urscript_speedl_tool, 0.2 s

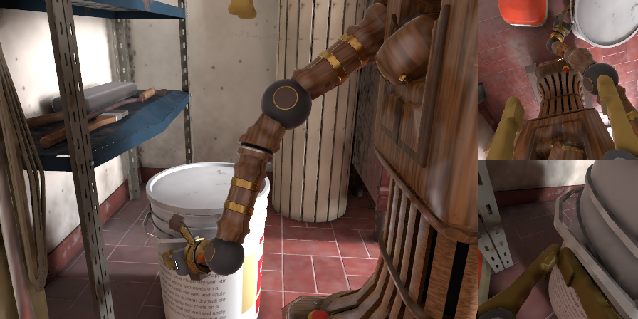R -154 474 715, -61 46 65, 73 0 68, 0. L 7 -38 590, 0 100 0, 10 0 100, 100. Camera 729, 0 32 95, 100 0 0

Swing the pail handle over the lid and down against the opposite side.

speedl(in_tool([0.000, 0.000, 0.000, 0.00, 0.00, 0.00]), a=5) # right
rq_move(254) # right
speedl(in_tool([0.000, 0.000, 0.000, 0.00, 0.00, 0.00]), a=5) # left
rq_move(0) # left
